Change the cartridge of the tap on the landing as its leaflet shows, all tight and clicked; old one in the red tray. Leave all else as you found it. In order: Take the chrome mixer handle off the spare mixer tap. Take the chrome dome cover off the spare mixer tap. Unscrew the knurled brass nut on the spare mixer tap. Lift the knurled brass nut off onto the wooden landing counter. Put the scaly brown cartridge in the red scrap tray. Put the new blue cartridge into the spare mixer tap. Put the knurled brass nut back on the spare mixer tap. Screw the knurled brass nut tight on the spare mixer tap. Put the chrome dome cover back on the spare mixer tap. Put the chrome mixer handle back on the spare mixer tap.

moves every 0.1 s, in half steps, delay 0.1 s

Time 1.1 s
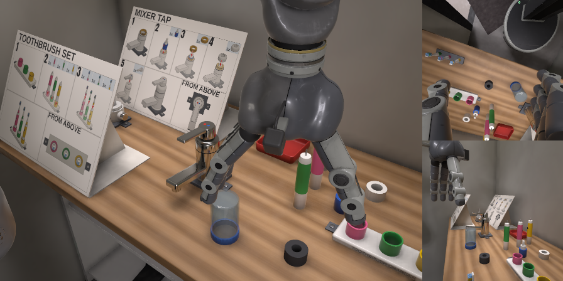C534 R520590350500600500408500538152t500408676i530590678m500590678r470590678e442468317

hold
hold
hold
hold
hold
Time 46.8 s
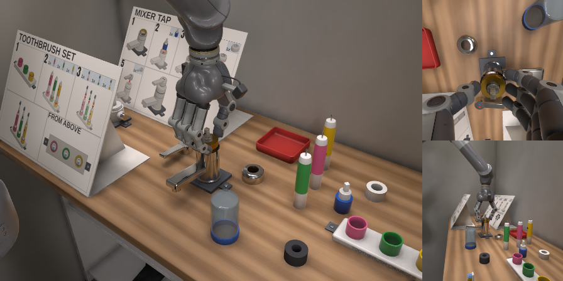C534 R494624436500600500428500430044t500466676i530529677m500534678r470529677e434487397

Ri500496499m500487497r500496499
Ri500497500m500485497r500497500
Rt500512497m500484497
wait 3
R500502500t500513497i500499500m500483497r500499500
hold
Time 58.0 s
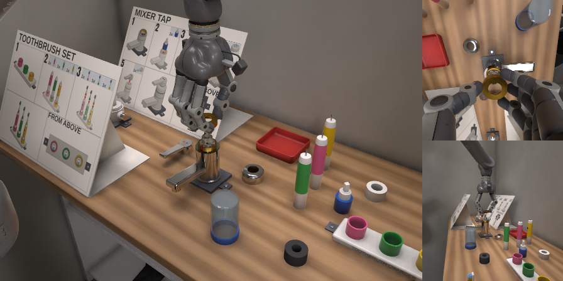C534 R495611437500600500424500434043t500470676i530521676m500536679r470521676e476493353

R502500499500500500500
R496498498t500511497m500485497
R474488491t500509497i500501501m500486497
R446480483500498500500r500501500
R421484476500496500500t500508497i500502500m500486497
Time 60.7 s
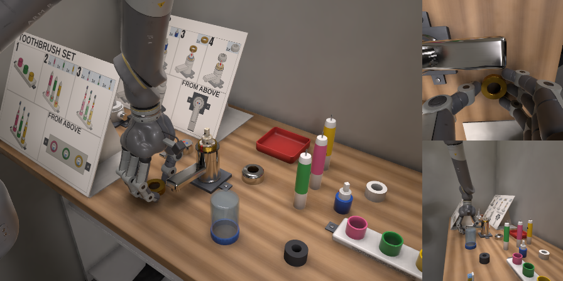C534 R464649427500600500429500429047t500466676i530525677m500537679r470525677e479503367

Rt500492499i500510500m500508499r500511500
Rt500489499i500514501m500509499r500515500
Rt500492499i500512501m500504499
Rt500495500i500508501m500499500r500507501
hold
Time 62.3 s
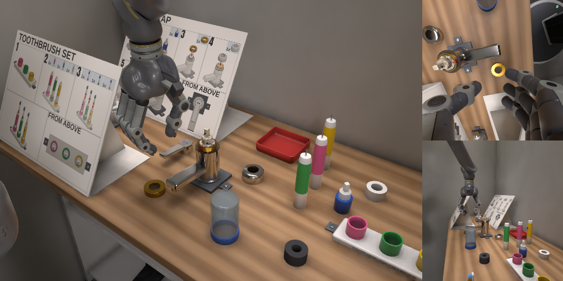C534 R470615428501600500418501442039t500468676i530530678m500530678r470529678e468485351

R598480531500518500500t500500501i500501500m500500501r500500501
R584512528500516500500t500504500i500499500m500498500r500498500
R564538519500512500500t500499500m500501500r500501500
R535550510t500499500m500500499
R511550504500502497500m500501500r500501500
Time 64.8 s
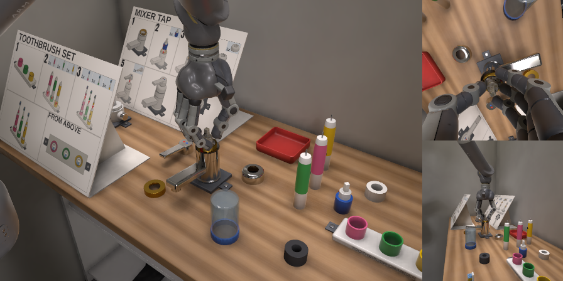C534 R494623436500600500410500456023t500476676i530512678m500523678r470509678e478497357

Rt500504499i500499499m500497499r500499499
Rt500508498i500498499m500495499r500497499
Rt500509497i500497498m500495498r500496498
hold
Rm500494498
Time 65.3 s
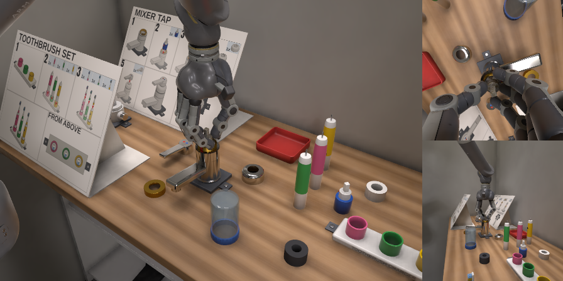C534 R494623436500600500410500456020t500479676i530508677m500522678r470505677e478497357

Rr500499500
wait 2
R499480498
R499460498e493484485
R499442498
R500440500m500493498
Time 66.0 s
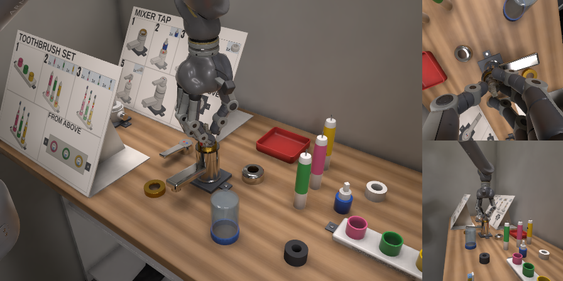C534 R494618436500600500410500456019t500480675i530507676m500523678r470504677e477495355

R500462503
R500488500
hold
R500500500
R503500503500502500500
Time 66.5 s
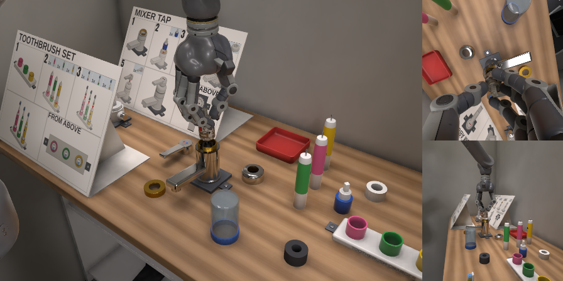C534 R494610436500600500410500456019t500480675i530507676m500523678r470504677e474491353

R524500516500510500500
R550500528500516500500
R571502539500522500500
R579502546500526500500
R583500550500528500500
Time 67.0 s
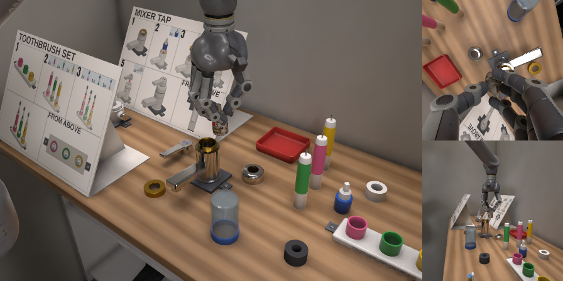C534 R504610442500600500406500467019t500480675i530507676m500523678r470504677e477496358

R583500550502528499500
R583502550502528499500
R583504547500528497500e516566555
R578510544500528497500
R571520542502526499500
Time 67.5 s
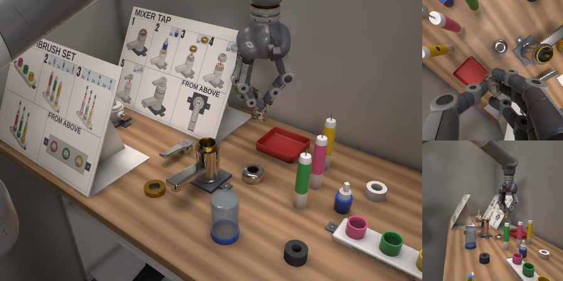C534 R527611455499600500400499493019t500480675i530507676m500523678r470504677e482512373

R560540536502526499500
R548564528500526497500
R530572516500524497500
R512564508500520497500
R504540502500512497500
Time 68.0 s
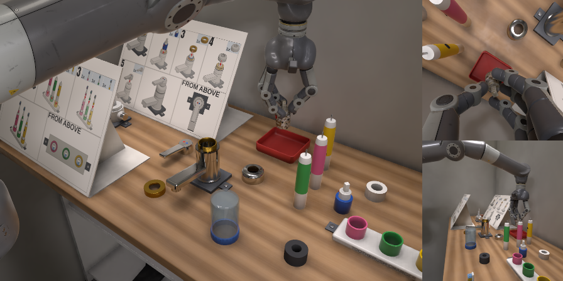C534 R541624464499600499402499518019t500480675i530507676m500523678r470504677e482534388

hold
R500502500502500499500
Rt500505499m500492498
hold
R500514500
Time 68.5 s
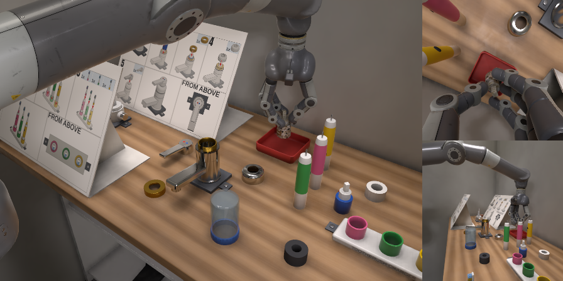C534 R542629464500600500403500523019t500480675i530507676m500523678r470504677e483537389

R500536500
R500544500
R500534500
R499522498
R500516500
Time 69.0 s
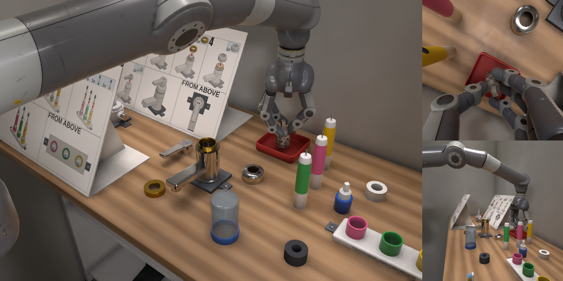C534 R542637464500600500403500523019t500480676i530507676m500523679r470504677e483542389

R501510502i500499500m500491497r500499500
hold
hold
Rm500492498
Rt500502499m500496499
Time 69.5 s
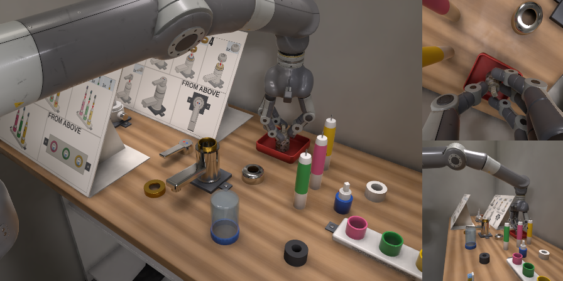C534 R542639464500600500403500523020t500480676i530506676m500523678r470503677e483543390

Rt500499500i500501500m500501500r500501500
Rt500498500i500502500m500502500r500502500
Rt500497500i500504500m500503500r500504500
Rt500496500i500505500m500504500r500505500
Rt500491500i500517501m500509500r500517501
Rt500489500i500519501r500520501
Rt500492500i500515501m500504499r500518501
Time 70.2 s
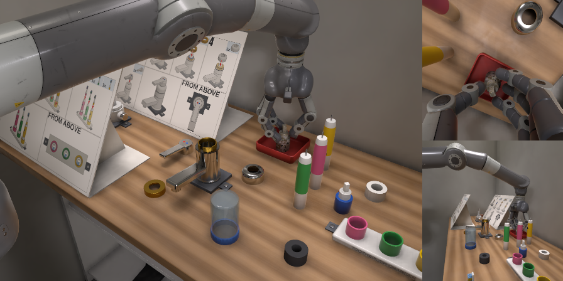C534 R542639464500600500403500523034t500473676i530517677m500530679r470514677e483543390

Rt500498500i500508501m500498500r500511501
Rm500496500
Rt500501500m500497500
hold
Ri500501500
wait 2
R500478500
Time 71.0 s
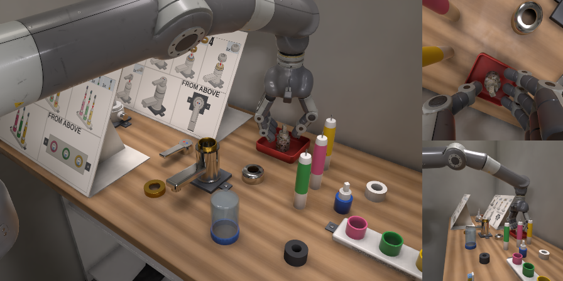C534 R542639464500600500403500523037t500468676i530529678m500529678r470528678e483543390

R500448500
R500420500500516500500
R499406498500538500500e495452491
R501402492500554500500
R509404479500564500500
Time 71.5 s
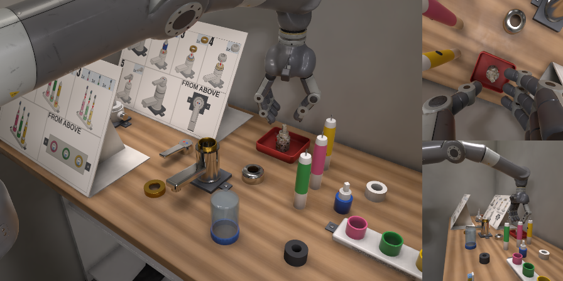C534 R542624464500600500407500536037t500468676i530529678m500529678r470528678e482534388

R517420456498566501500
R525444434500568503500
R533470416501568502500
R535488406498566501500
R535496406498568501500e515470437
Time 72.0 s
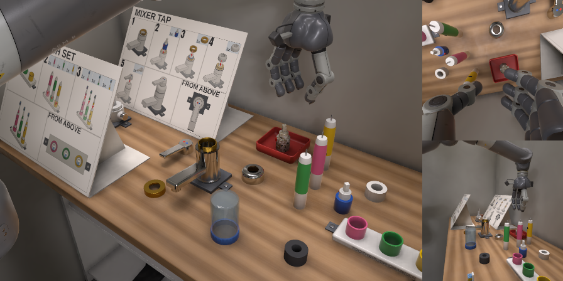C534 R547605450500600501447500585037t500468676i530529678m500529678r470528678e483518377

R537500408500568500500
R537500405500566500500
R535500406500566500500
R534512410498568501500
R533530413500568503500
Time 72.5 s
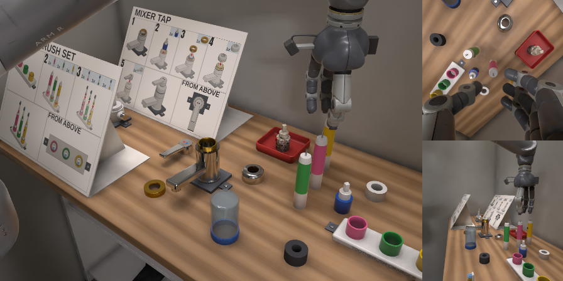C534 R558605424501600500509500600037t500468676i530529678m500529678r470528678e486510361

R528556431500568500500
R517578456500566500500
R506582482500560500500
R502574496500550500500e513532502
R500546500499532498500e508522501
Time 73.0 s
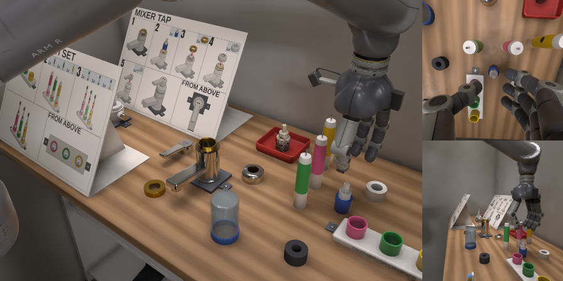C534 R564621409499600500567500575037t500468676i530529678m500529678r470528678e489514356

R499518498e501506502
hold
hold
hold
hold
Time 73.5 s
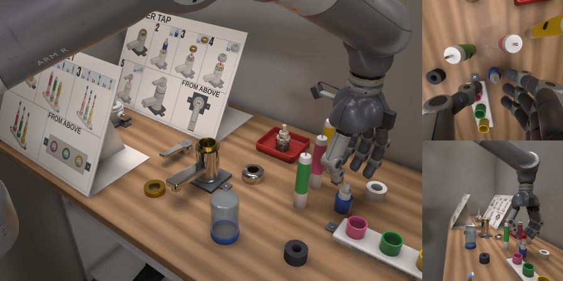C534 R564627408500600500577500564037t500468676i530529678m500529678r470528678e490517357

R506524500
R510548502
R507552502
R503542500502500499500
R500530497
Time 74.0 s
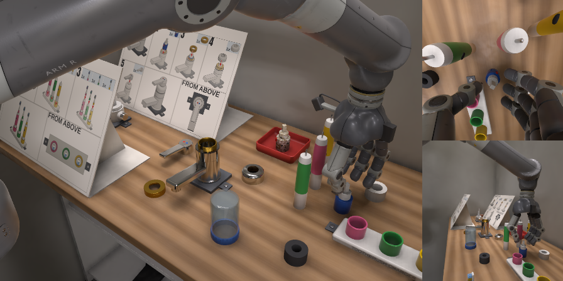C534 R565635409499600499576501565037t500468676i530529678m500529678r470528678e492523358

R500522497
hold
hold
hold
R500500500t500505500i500495500m500495500r500495500
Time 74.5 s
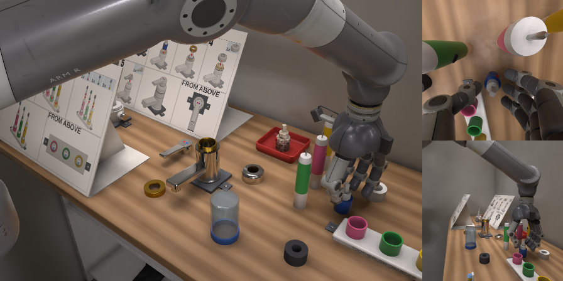C534 R565640409500600500576500564037t500468676i530529678m500529678r470528678e493526358

hold
Rt500505500i500495500m500495500r500495500
Rt500505500i500495500m500495500r500495500
Rt500505500i500495500m500495500r500495500
Rt500505500i500495500m500495500r500495500
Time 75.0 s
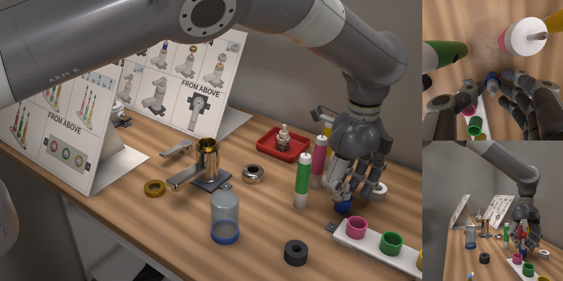C534 R565640409500600500576500564026t500474676i530523678m500523678r470523678e493526358

Rt500505500i500495500m500495500r500495500
Rt500499500i500495500m500499500r500495500
Rt500499500i500495500m500500499r500495500
Ri500495500r500495500
Ri500495500r500495500
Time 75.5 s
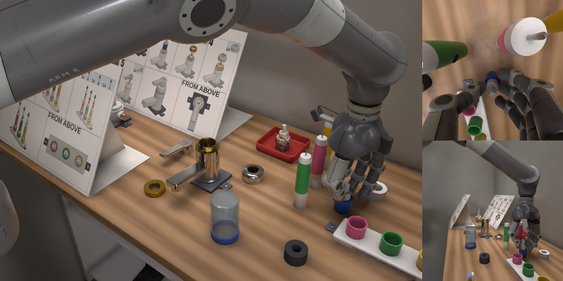C534 R565640409500600500576500564022t500476676i530516678m500521679r470515678e493526358

Ri500495500r500495500
Ri500495500r500495500
Rt500501500i500498500r500499500
Rt500504498i500500499m500498499r500499499
Rt500507498i500499499m500497499r500499499
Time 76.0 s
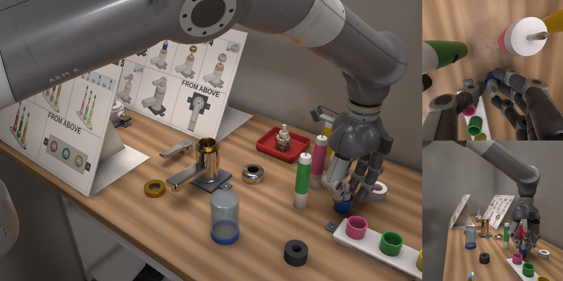C534 R565640409500600500576500564022t500476676i530509678m500522678r470509678e493526358

Rt500509497i500498499m500496499r500497499
Rt500507498m500495499r500498499
Rm500494498r500498499
Ri500499499m500492498
hold
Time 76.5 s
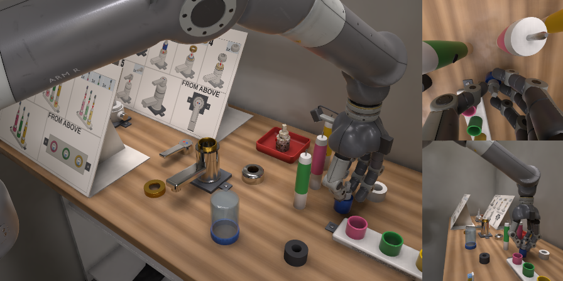C534 R565640409500600500576500564019t500480675i530507676m500522678r470506677e493526358

Ri500499500
hold
R500488500
R500466500
R500450500
R497448500
R498462501
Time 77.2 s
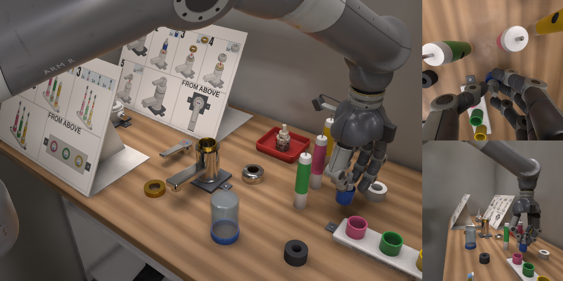C534 R565632409500600500576499564019t500480675i530506677m500522678r470506677e492522358

R498482501
R500496500
hold
hold
R500466500500480500500
R500430500500458500500e493472485
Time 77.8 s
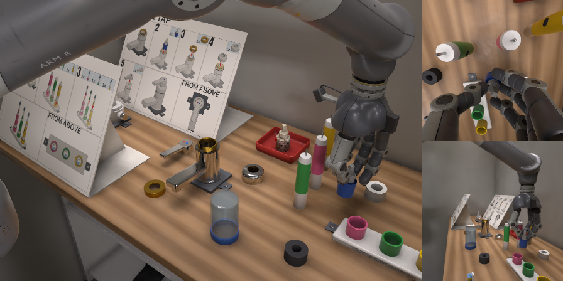C534 R565629409500600500576500564019t500480675i530506677m500522678r470506677e491519358

R496406501500446500500e489464481
R490400503498440501500
R469408513498436501500
R443422523500436500500
R421450531500436500500
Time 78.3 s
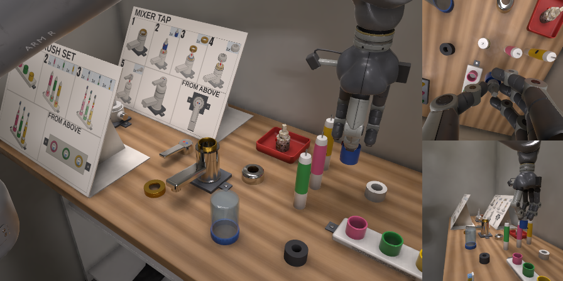C534 R562606410500600500535500594019t500480675i530506677m500522679r470506677e486508353

R407478536498436501500
R401494541498436501500
R401498541498436501500e474464491
R401498538500436503500m500491497r500499500
R401500538500436503500
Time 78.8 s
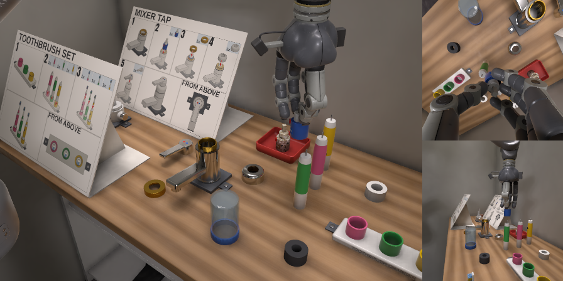C534 R537599420501600500474500596019t500480675i530506677m500522679r470506677e477493350

R402500539498436501500
R401500541500436500500
R401500538501438502500e484486500
R402506537500438503500
R414524535500440503500
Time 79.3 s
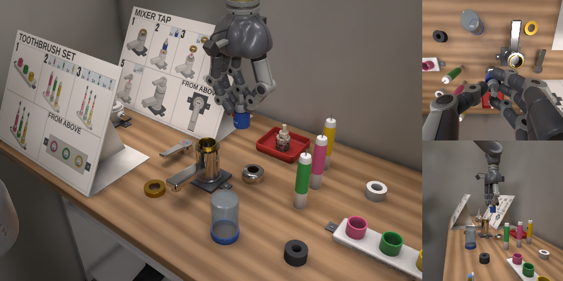C534 R510599430501600500422501563019t500480675i530506677m500522678r470505677e470486351

R428540530500444500500
R455546518500458500500
R482542507501474502500
R496524501501488502500
hold
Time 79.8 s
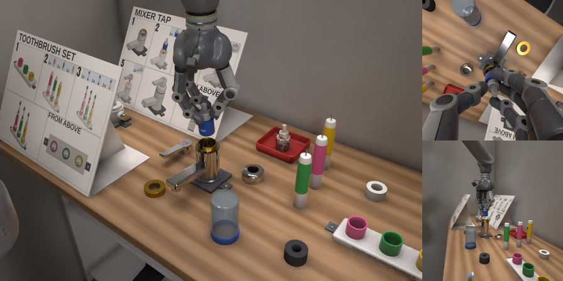C534 R494609437500600500403500523019t500480675i530506677m500522678r470505677e472489355

R500498500500500500500
hold
R502502499
R502508499
R500512500500502500500
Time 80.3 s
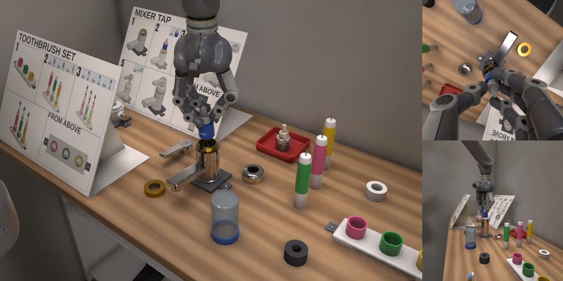C534 R494610437500600500402500521019t500480675i530506677m500522678r470505677e472489355

R501514502
R501512502500502500500
R500514500
R499518498
R499522498
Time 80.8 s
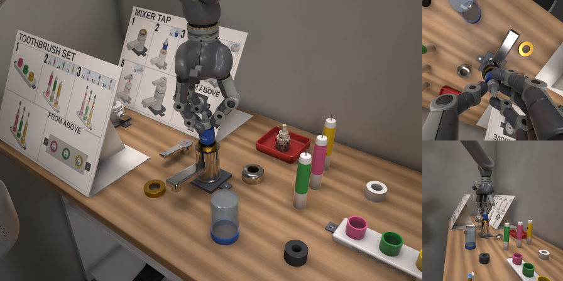C534 R494614437500600500403500523019t500480675i530506677m500522678r470505677e473491356

R500524500e513516502
R500526500
R500524500
R500520500
R498516501
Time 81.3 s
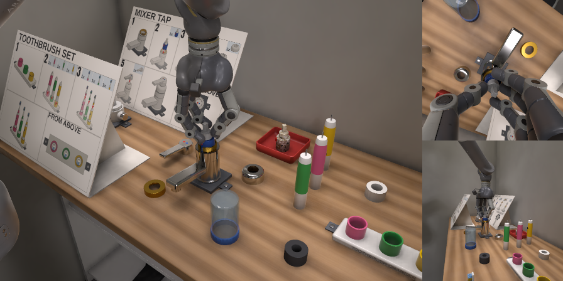C534 R494620436500600500403500523019t500479675i530506677m500522678r470505677e476495357

R498510501
hold
hold
hold
Rt500503500m500496499
Rt500501500m500500501
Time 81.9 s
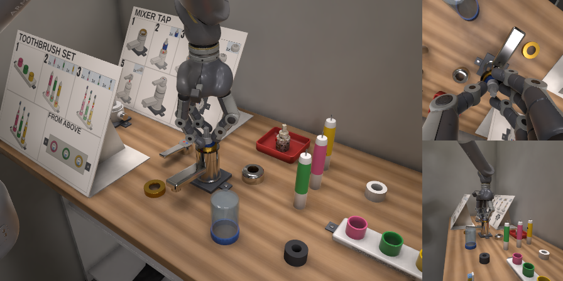C534 R494622436500600500403500523019t500479675i530506677m500521678r470505677e477496358

Rt500499500i500502500m500502500r500502500
Rt500498499i500503500m500503499r500503500
Rt500496499i500505500m500504499r500505500
Rt500492500i500513501m500508500r500513501
Rt500488500i500519501m500508500r500520501
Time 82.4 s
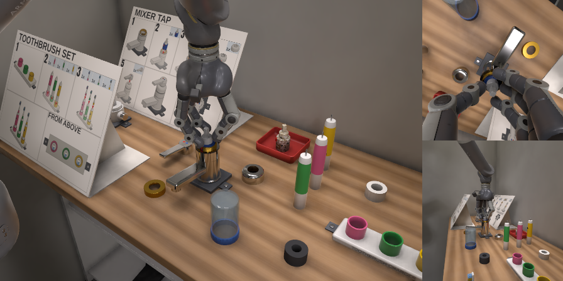C534 R494622437500600500403500523025t500476676i530509677m500524678r470508676e477496358

Rt500492500i500516501m500504500r500517501
Rt500498500m500499500r500511501
Rt500502500m500498500
Ri500502500
hold
